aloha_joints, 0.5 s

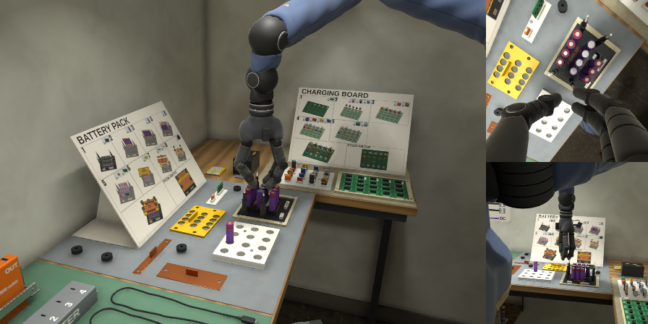R joints 116 44 -125 116 -69 10 -50, 680 -274 924, -1 -1 -100, -88 -48 2, 18, tips 0 -21 177, 15 19 178, -15 19 178. Torso joints 664. Base. Camera 459 615 1320, 27 -90 -35, -96 -30 1
[2.029, 0.765, -2.182, 2.029, -1.196, 0.174, -0.881, 0.12, 0.000, -0.021, 0.177, 0.015, 0.019, 0.178, -0.015, 0.019, 0.178, 0.664, 0.000, 0.000, 0.000]

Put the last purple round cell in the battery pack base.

[1.953, 0.566, -2.104, 1.953, -1.158, 0.173, -0.735, 0.12, 0.000, -0.021, 0.177, 0.015, 0.019, 0.178, -0.015, 0.019, 0.178, 0.663, 0.000, 0.000, 0.000]
